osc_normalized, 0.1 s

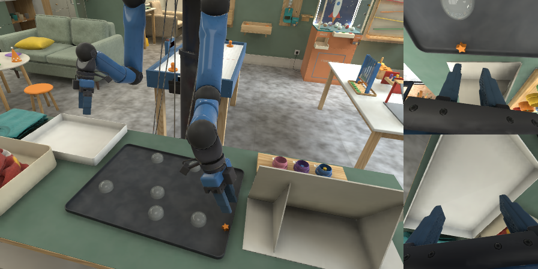R 478 -145 134, 31 5 -95, 39 90 18, 94. L 539 568 85, -5 42 -91, -99 -11 0, 33. Base. Camera 994 745 625, -71 -44 -55, -55 84 4

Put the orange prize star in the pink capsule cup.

[0.000, 0.000, 0.000, 0.000, 0.000, 0.000, -1.00, 0.037, 0.013, -0.041, 0.011, -0.002, 0.009, 0.30, 0.000, 0.000, 0.000]
